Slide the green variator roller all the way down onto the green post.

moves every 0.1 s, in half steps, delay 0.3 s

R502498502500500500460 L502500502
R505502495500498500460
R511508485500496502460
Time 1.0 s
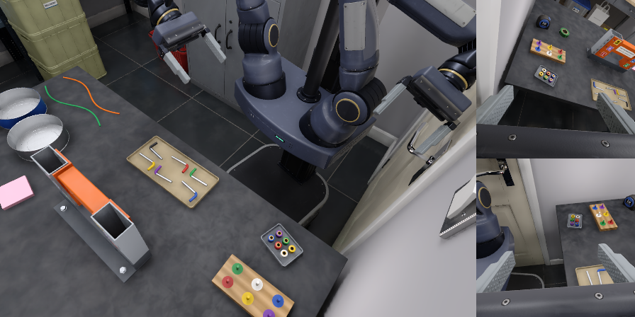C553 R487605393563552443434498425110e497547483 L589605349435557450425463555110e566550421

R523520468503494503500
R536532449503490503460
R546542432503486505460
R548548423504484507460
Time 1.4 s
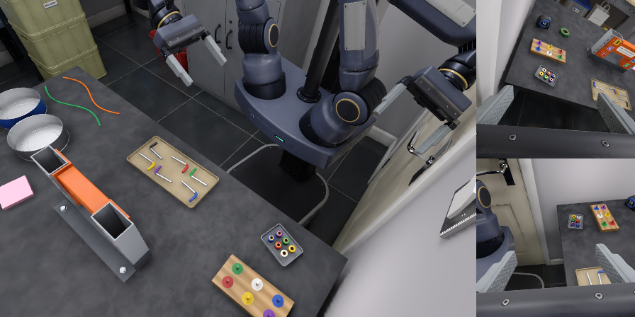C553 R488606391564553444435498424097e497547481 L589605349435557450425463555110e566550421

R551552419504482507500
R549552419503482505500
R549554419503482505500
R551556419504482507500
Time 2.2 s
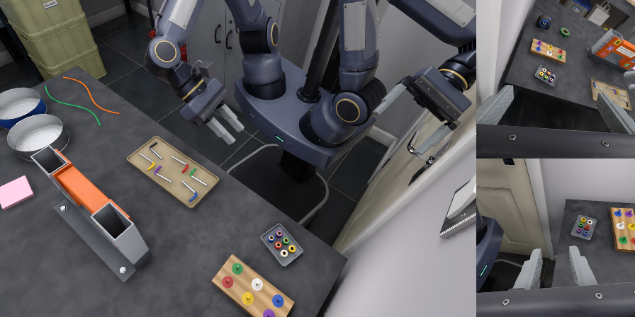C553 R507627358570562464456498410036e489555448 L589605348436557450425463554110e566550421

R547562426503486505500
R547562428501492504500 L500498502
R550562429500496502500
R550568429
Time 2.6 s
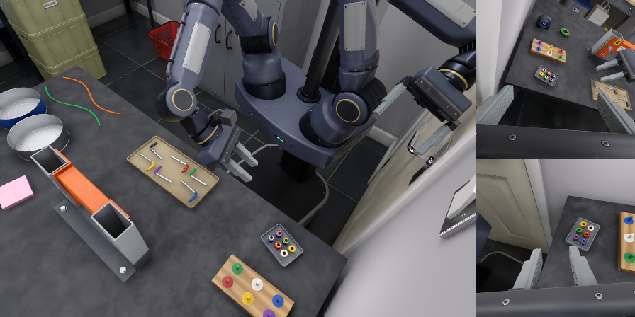C553 R517640341572566476468500405036e491566427 L589605348436557450425463554110e566550421

R547566436
R547566446
R539552462
R526536480
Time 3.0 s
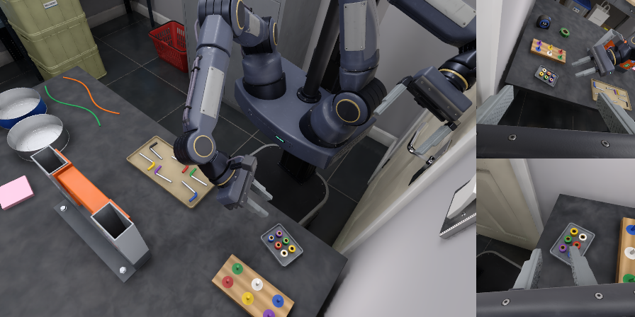C553 R527654326571567480472501404036e495580410 L589605348435557450425463554110e566550421

R513518493
hold
R500500502
hold
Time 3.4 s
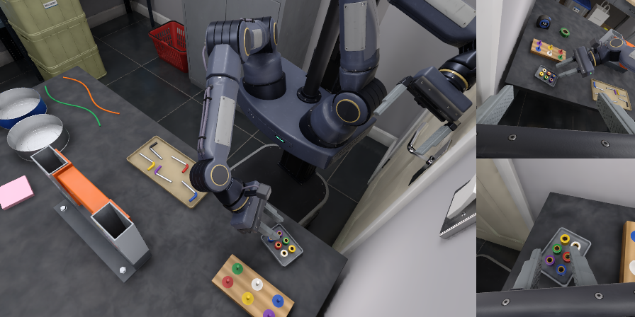C553 R534664319571567479472501404036e500591402 L589605348435557450425463554110e566550421

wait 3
R499496504
hold
hold
R503498503500500500487
R508502500
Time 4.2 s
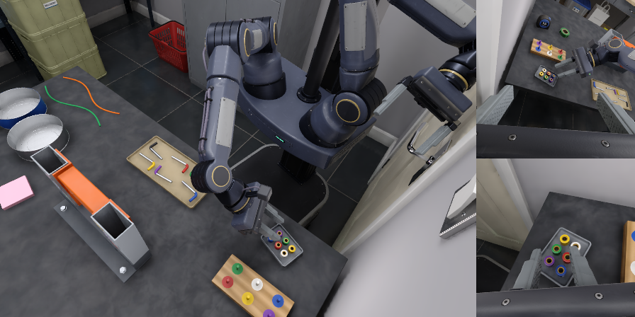C553 R534665319571567479471500404036e500591402 L589605348435557450425463554110e566550421

R516510498
R527522494
R537530492
R533532492
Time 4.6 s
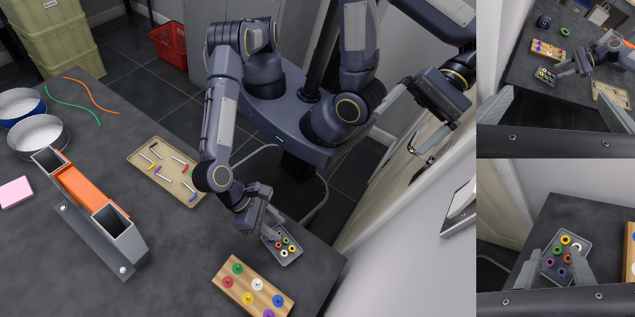C553 R536666319571567479471500404023e500592401 L589605348435557450425463555110e566550421

R523530495
R510522500
R504518501
R500512502
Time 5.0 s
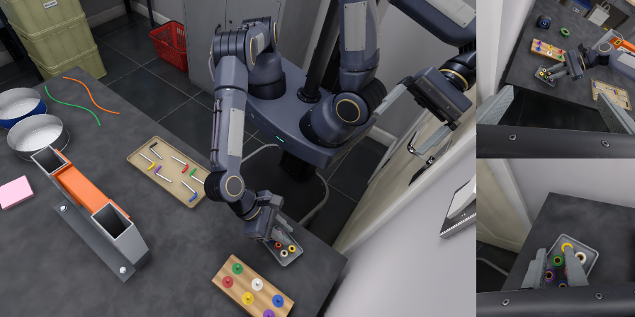C553 R542671317571567479471501404023e503595399 L589605348435557450425463554110e566550421

R500510502
hold
hold
R500498502500500500477
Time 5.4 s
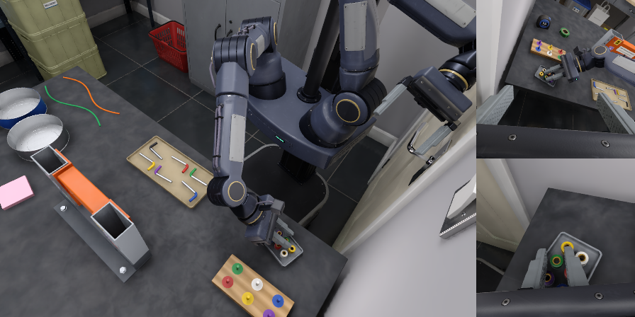C553 R543676316571567479471500404023e503598398 L589605348435557450425463554110e566550421

hold
hold
hold
hold
hold
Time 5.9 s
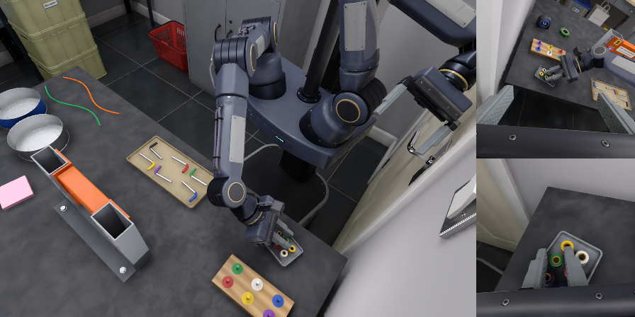C553 R543676316571567479471501404017e503599397 L589605348435557450425463554110e566550421

R501488504e506492501
R500476502e508484506
R498458500500508500500e505468511
R493446497500516500500
R481440488500526500500
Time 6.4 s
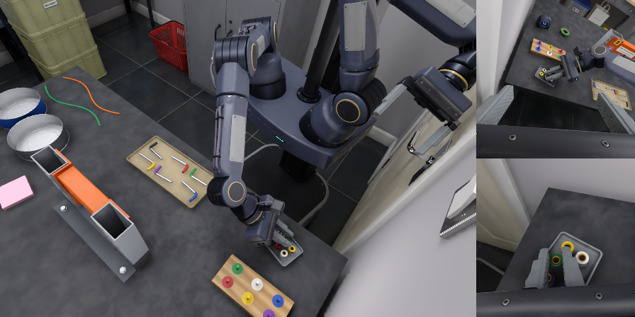C553 R543674317571567479471500404017e504598398 L589605348435557450425463554110e566550421

R466448479500536500500
R453468472500540500500
R443482466500540500500
R438494463500540500500
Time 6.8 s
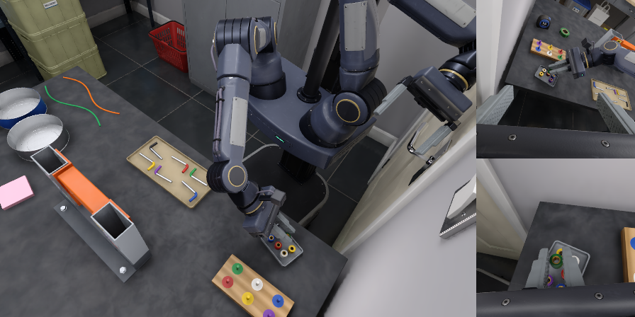C553 R540664314568567469458501409017e504589401 L589605348435557450425463555110e566550421

R436498463498540500500
R437504465498540500500
R439508467500540500500
R439512467500540500500
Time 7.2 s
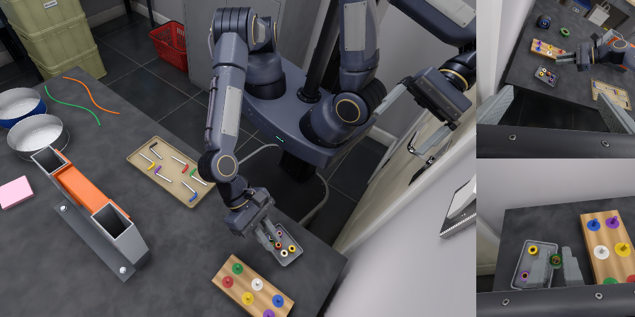C553 R528661307556567451434501425017e503585404 L589605348435557450425463554110e566550421

R446512471500536500500
R458512479500528500500
R473508488498520500500
R487504495
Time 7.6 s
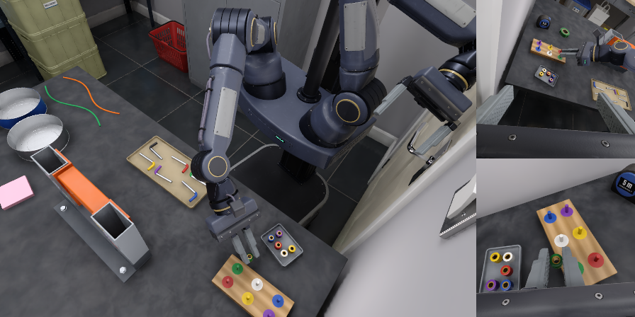C553 R514664299538567436414501450017e503586404 L589605348435557450425463554110e566550421

hold
hold
hold
hold
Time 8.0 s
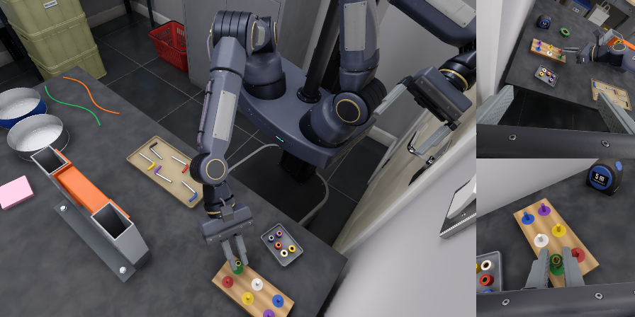C553 R510665297532566433410501457017e503586403 L589605348435557450425463555110e566550421

R500500502
R500502502
R500504502
R500506502
R500510502
R500510502
R500510502
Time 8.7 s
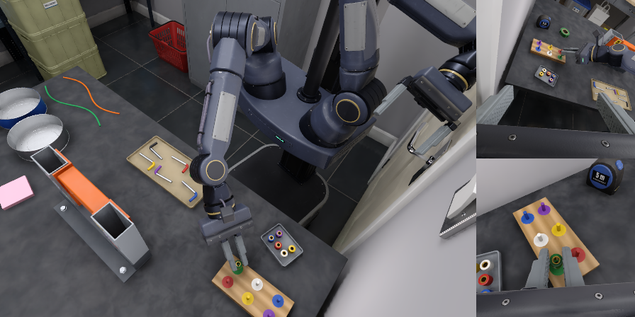C553 R510666297532566433410501457017e503587403 L589605348435557450425463554110e566550421

R500508502
R500510502
R500510502
R500510502
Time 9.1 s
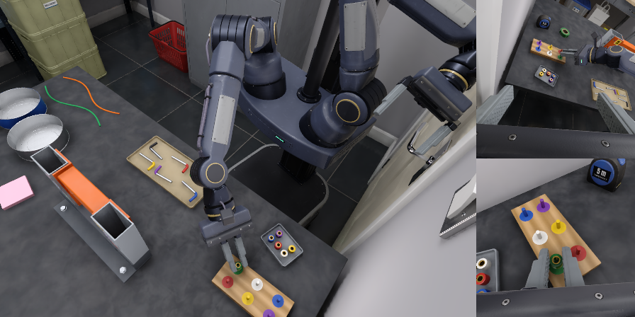C553 R510669297532566433410501457017e502589402 L589605348435557450425463555110e566550421

R500508502
R501506504
hold
R500500502
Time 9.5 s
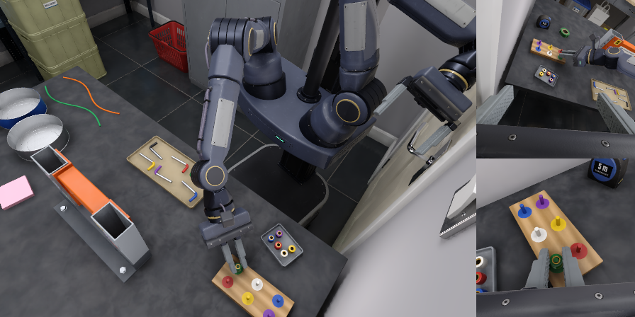C553 R510671297532566433410501457017e501590402 L589605348435557450425463555110e566550421

hold
hold
R500500502500500500513
hold
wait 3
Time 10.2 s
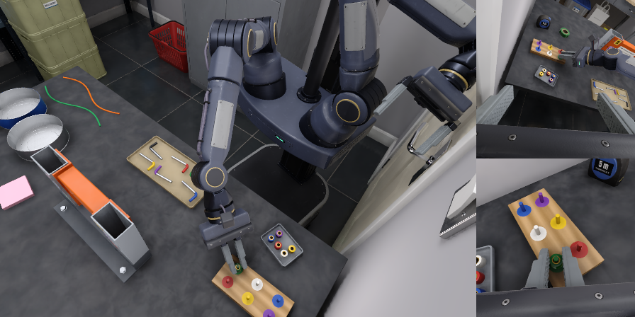C553 R510672297532566433410501457017e501590402 L589605348435557450425463555110e566550421

hold
R500496502
R501486504
R499474504
R496456511
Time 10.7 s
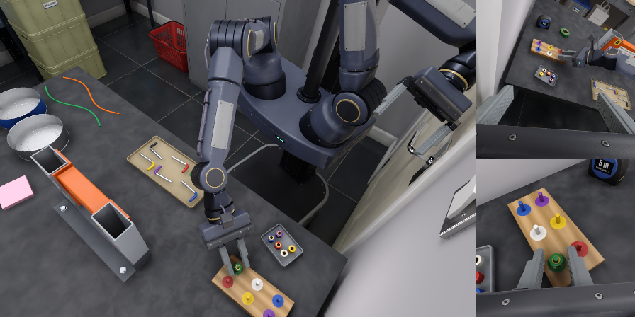C553 R510672297532566433410501457030e501591402 L589605348435557450425463555110e566550421

R492442518500500500525
R483428535
R477426550
R474430555
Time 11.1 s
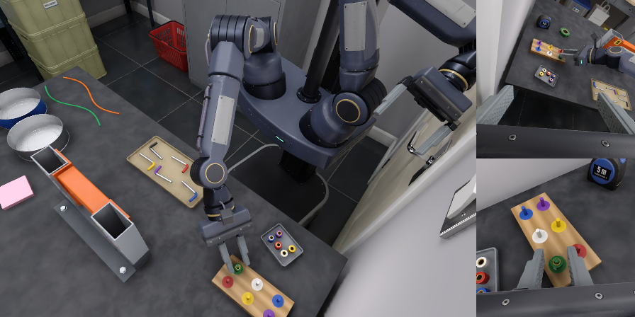C553 R510667298533566433410501457030e502587403 L589605348435557450425463555110e566550421

R478448548
R483464535
R489478523
R496490511
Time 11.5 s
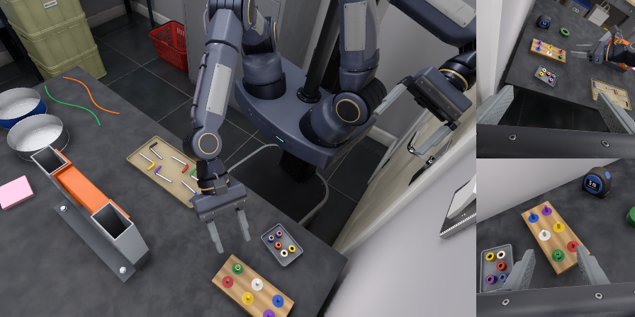C553 R505651308532566432409501458055e500572415 L589605348435557450425463555110e566550421

R499496504
hold
hold
hold
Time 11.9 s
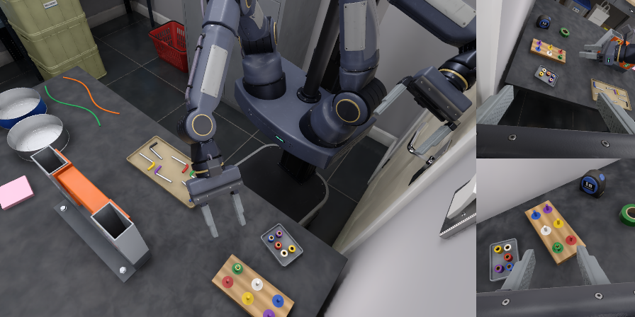C553 R503648311532566433410501457055e499570417 L589605348435557450425463555110e566550421

hold
hold
hold
hold
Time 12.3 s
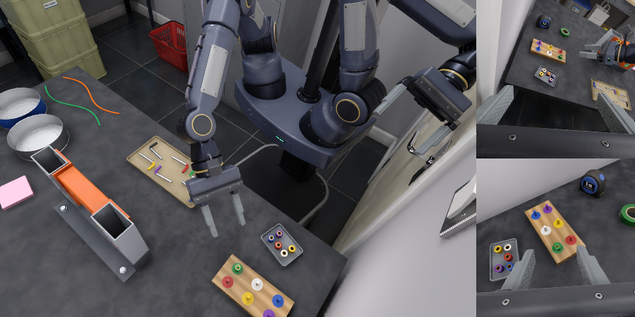C553 R503648311532566433410501457055e499570417 L589605348435557450425463555110e566550421

hold
hold
hold
hold
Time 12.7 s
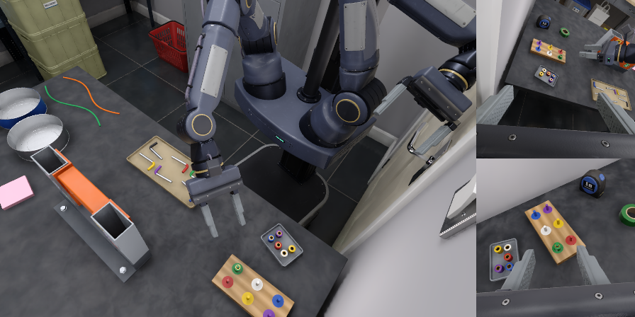C553 R503648311532566433410501457055e499570417 L589605348435557450425463555110e566550421

done
